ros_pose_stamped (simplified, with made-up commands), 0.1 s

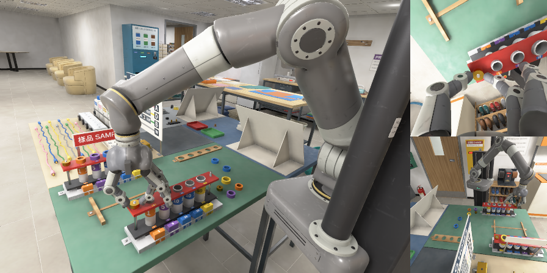R 249 536 943, -1 -4 -100, -11 -99 4, 22, tips 0 -24 176, 30 95 176, 0 21 178, -30 95 176. Base. Camera -275 549 1347, 86 -35 -37, -35 -94 8
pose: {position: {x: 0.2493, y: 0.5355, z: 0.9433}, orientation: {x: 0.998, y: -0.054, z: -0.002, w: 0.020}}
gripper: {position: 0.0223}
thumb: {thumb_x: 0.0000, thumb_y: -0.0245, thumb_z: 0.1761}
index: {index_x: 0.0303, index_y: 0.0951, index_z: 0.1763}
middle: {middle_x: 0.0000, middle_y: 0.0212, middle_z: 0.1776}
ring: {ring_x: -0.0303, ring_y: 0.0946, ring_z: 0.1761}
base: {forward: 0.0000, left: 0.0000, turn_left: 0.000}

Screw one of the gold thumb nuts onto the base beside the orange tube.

pose: {position: {x: 0.2493, y: 0.5358, z: 0.9521}, orientation: {x: 0.998, y: -0.054, z: -0.002, w: 0.020}}
gripper: {position: 0.0245}
thumb: {thumb_x: 0.0000, thumb_y: -0.0255, thumb_z: 0.1761}
index: {index_x: 0.0303, index_y: 0.0948, index_z: 0.1765}
middle: {middle_x: 0.0000, middle_y: 0.0232, middle_z: 0.1776}
ring: {ring_x: -0.0303, ring_y: 0.0958, ring_z: 0.1761}
base: {forward: -0.0001, left: 0.0001, turn_left: 0.000}
